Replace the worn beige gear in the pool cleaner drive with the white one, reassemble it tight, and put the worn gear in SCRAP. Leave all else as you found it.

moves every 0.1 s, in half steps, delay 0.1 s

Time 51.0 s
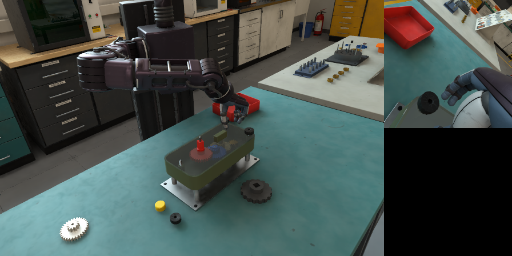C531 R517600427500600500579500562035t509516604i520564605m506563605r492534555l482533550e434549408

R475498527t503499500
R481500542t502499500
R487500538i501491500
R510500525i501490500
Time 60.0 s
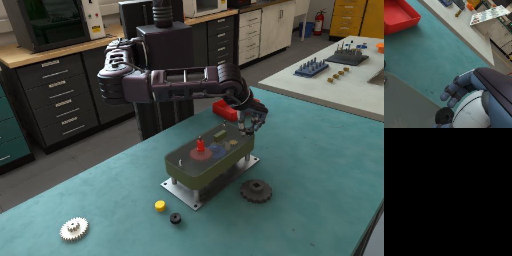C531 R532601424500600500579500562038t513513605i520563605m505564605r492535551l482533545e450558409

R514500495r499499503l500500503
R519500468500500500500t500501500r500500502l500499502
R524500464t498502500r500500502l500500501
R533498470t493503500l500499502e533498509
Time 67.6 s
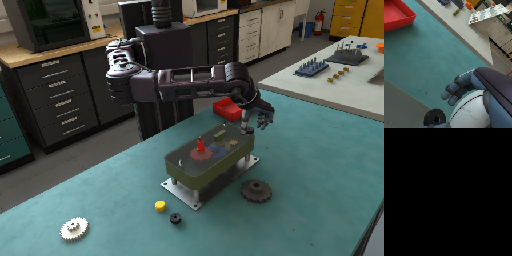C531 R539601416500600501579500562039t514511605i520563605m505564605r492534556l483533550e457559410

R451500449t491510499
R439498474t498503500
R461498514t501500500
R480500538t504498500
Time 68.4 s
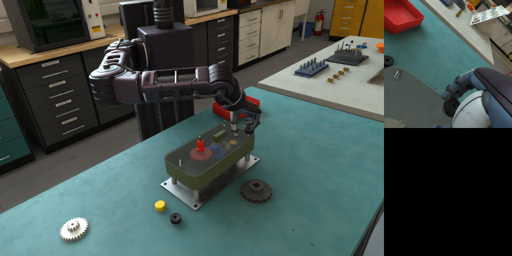C531 R525600419500600500579500561038t513515604i520562605m505568606r492534556l483533550e443558407

R555500552i500501500m500490499
R562500530m500496500
R537502494m500501500
R520498469m500502500
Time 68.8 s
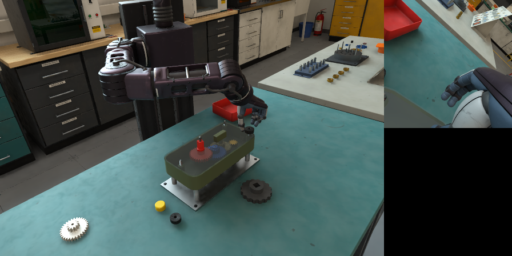C531 R534601422499600500579500562035t518515604i520564605m505563605r492534556l483533550e451558409

R521498466t496501500
R533500467t491500501
R533500467t490502501
R497502456t489509500
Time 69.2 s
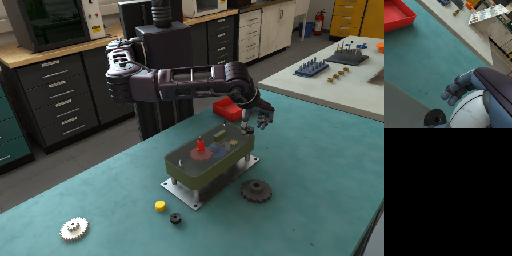C531 R538600417500600500579500561043t515508605i520564605m505563605r492534556l483533550e457559410

R451500449t492510499e456498489
R439498474t498503499e445494487
R460496513t501500500e463492492
R480498538e472500495
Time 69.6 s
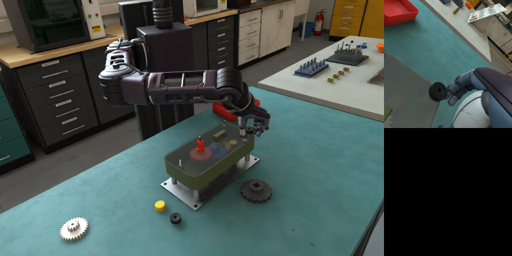C531 R530600412501600500579500561038t511516604i517569606m505564605r492534556l483533550e449558408

R474498544i502495500e468498495
R464500537i502492499
R465502531i502491499
R509500542i501497500m501491499
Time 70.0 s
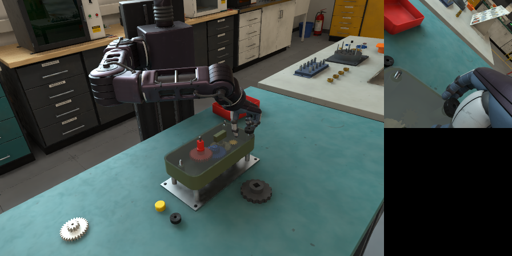C531 R525600418500600500579500562039t512515605i520563605m505570606r492534556l483533550e443558407

R553500553i500501501m500491499
R562500530m500496499
R539500493m500501500
R520498469
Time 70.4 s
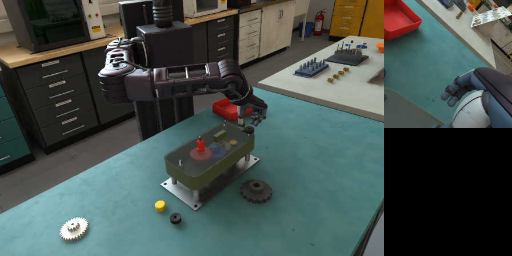C531 R534600422500600500579500562035t518515605i520563606m505563605r492534556l483533550e451558409

R521498466
R532500469t492500499e537498508
R534500472t491506499
R494500463t495509499
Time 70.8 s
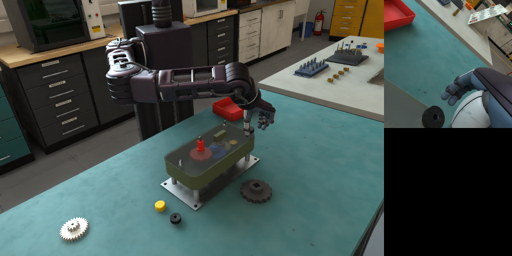C531 R539600416500600501579500562038t512513604i520563606m505564605r492534556l483533550e457558410

R444498451t500503500
R435498472t502501500
R462498512t503499500
R480500538i501498499e475488495
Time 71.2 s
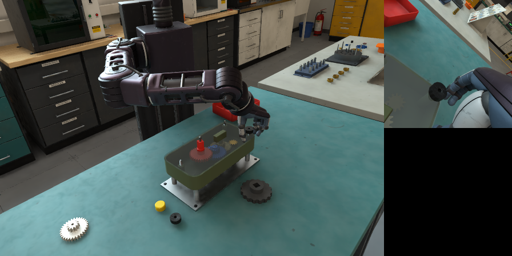C531 R530600412501600500579499561039t512515604i518571606m505564605r492534556l483533550e449559408

R481500542i502493499e473490496
R498500528i501491499
R520500515i500492499m500495499
R527502508i500498500m500494499
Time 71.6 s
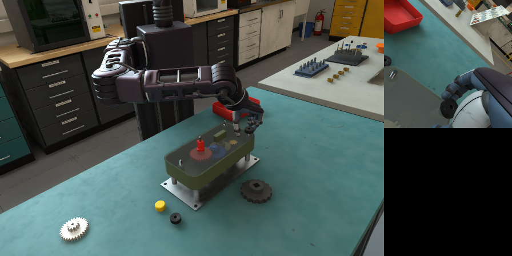C531 R531600417500600500579500562035t513515604i520561605m505565605r492534556l483533550e448558408

Rt500504500i500496500m500499499
R503498505i500496500m500502500
R499494503i500496500
Rt500503500i500496500
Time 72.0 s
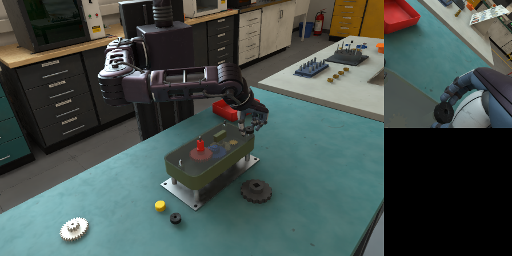C531 R532600417500600500579500562030t513519604i520558605m505565605r492534556l483533550e449558408

Rt500503500i500496500
Rt500503500i500496500
Rt500503500i500496500
Rt500502500i499500500m500499500
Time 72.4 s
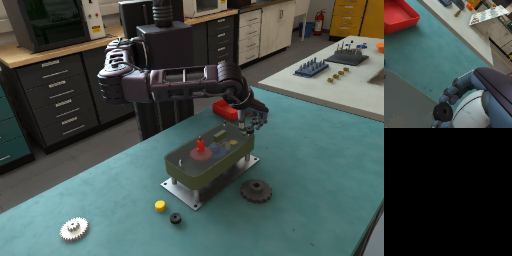C531 R532600417500600500579500562027t513520604i520555605m505566605r492534556l483533550e450558408

Rt500506499i499498499m500497499r500500498l500500498
hold
Rt500506499i500496499m500496500r500500497l500500498
Rl500500498
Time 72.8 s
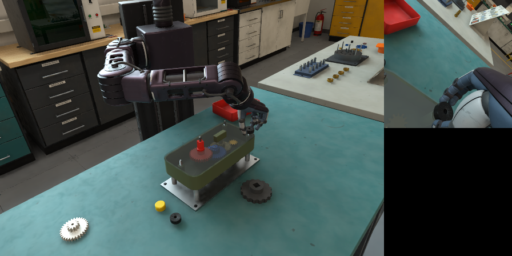C531 R532600417500600500579500562025t513522604i520555605m505563604r492534554l482533549e450558408

Rt501506499i500495499m500498500r500500498
Rt501507499m500498500r500500498l500500498
R502498503i499495499r500500498
R502496503t501508498i499494499r500500498l500501498
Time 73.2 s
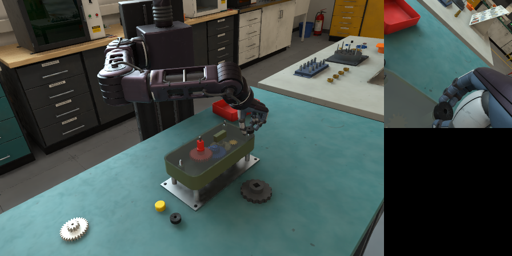C531 R532600417500600500579500562023t512522604i520555605m505560605r492534551l482533546e450558408

R502494503m500498500r500500498
R502492503t501509498i499493499r500500498l500501498
R502492503r500501498
Rt501507499l500501498
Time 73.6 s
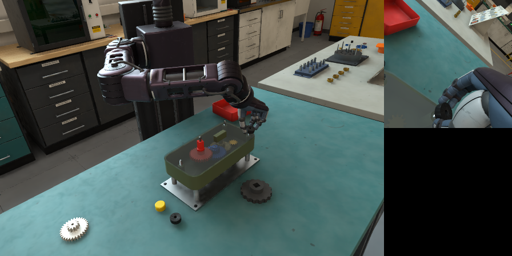C531 R532599417500600500579500562020t512523604i520554606m505558605r492534549l482534544e450557408

R501498502t501504499i499495498m500501500l500500499
Rr500501501l500500501
Rt502505499
R501498502
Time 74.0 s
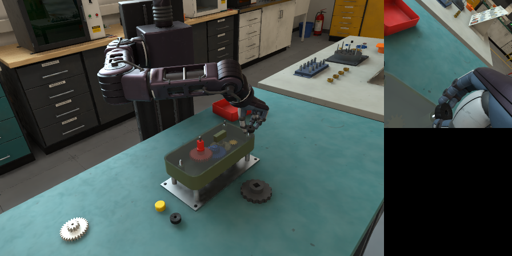C531 R532598417500600500579500562021t512523604i520553605m505559605r492535549l482535544e450557408

R501490502
R503482501t501505499i499496499r500500501l501499501
R510480490500510500500
R522488475500522500500
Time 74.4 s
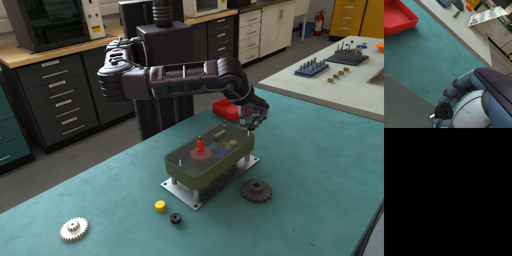C531 R533595416500600500581500558021t513523604i520554605m505559605r492535550l482534546e450556409

R539522454500538500500
R549558440498546501500e529520507
R549588440498546501500e534534508
R539596451499538498500i499495499e530538508
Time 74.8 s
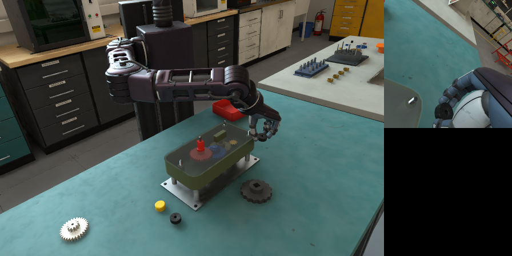C531 R542608404499600501594501533021t513523604i520554605m505559605r492535550l482534546e456559410

R526598470499526498500t502506499i499494499m500499500e525548507
R513590484497516499500t502507499r500500499l500501499
R505568497t502508498i499493498
R502540499t501506499i499495499l500500499
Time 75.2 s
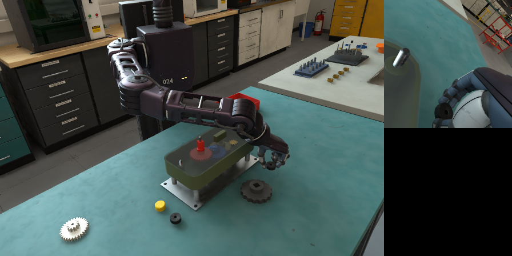C531 R544622401499600500597501523020t513523604i520554606m505558605r492535550l482534545e460568411

R501520502t500502500i500498500l500499500
R499510503t500498500i500501500m500502500r500500501l500499501
R499504503t500496500i500503500m500504500
Rt500495499i500505499m500506500
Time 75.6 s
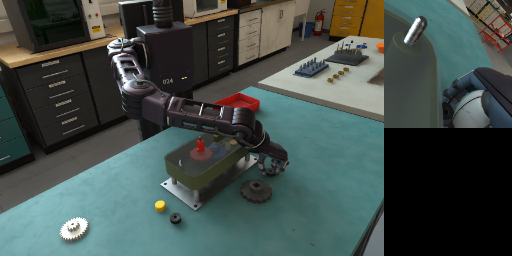C531 R544625401500600500597500523025t513521605i520556606m505561605r492535550l482533546e460570412

R501500502t500494500i500509499m500503500r500500502l500500501
Rt500496500i500506499l501499502
Rl501499502
R501490502r500500502l500499502
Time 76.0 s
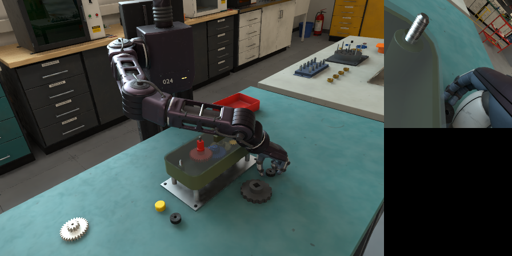C531 R544625401500600500597500523034t513516604i520563605m505563605r492535552l483533547e460570412

R501476502
R495448503500498500500t500492500i500508500m500507500l500500501
R487416506500494500500r499500501l500500501
R474398511500488500500e472442488
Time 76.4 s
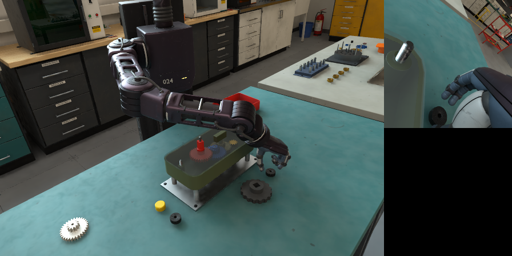C531 R543613401500600500597500526047t513510604i520569605m505569605r492535554l482532549e458565411

R458398519500480500500l500500501e460442488
R435412525500468500500r500499501e445458487
R413428533501458502500e433474488
R398436536503450501500e423482490
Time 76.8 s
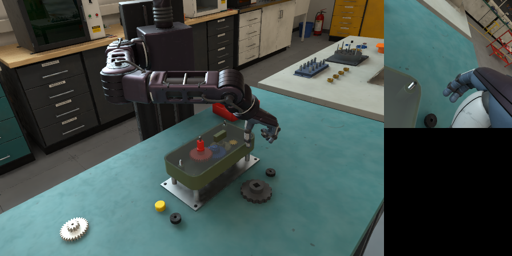C531 R531598405500600499590500543049t513508604i520571605m505570605r491534555l482532550e447556408

R392446540501446502500r500500501e423484494
R404472537501452502500r500500501e431484499
R432512528501464502500e450496501
R462540516501480502500e473512499
